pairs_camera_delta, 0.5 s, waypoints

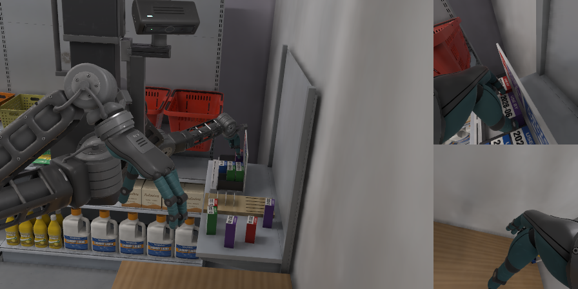R -112 106 744, -6 92 38, 90 21 -38, 96, tips 15 -12 123, 21 106 124, 4 106 125, -13 107 122. L 107 40 2091, 24 90 35, -3 37 -93, 39, tips 15 -9 125, 14 -84 125, 6 -43 73, -10 -41 65. Base. Camera 953, 7 -92 -38

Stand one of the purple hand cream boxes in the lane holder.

R: position x=+0 y=+0 z=+0 | L: position x=-19 y=+5 z=-82 rotation rx=+0.0 ry=-0.8 rz=+0.5 grip=+1 thumb thumb_x=+0 thumb_y=+1 thumb_z=+0 index index_x=+0 index_y=+0 index_z=+0 middle middle_x=+0 middle_y=+0 middle_z=+1 ring ring_x=+0 ring_y=+0 ring_z=+0
